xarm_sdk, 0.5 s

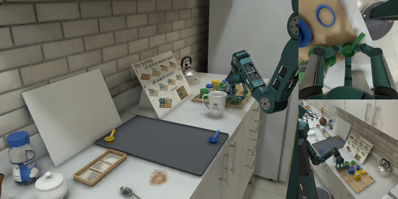R 77 -391 46, -3 -1 -100, 38 93 -2, 33, tips 0 -25 152, 22 13 152, -22 12 152. Base. Camera 899 746 539, -27 -90 -34, -95 30 -5
arm.set_servo_cartesian([76.8, -390.9, 46.4, -178.8, -1.5, 157.7])
arm.set_gripper_position(192)
arm.move_thumb(0.0, -24.9, 152.1)
arm.move_index(21.8, 12.6, 152.2)
arm.move_middle(-21.6, 12.5, 152.2)
base.move(0.0, 0.0, 0.0)

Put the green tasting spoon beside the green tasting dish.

arm.set_servo_cartesian([76.7, -391.2, 36.9, -178.4, -1.7, 157.7])
arm.set_gripper_position(108)
arm.move_thumb(0.0, -17.3, 149.6)
arm.move_index(10.6, 6.1, 147.7)
arm.move_middle(-10.9, 5.9, 147.8)
base.move(-0.2, 0.0, 0.0)
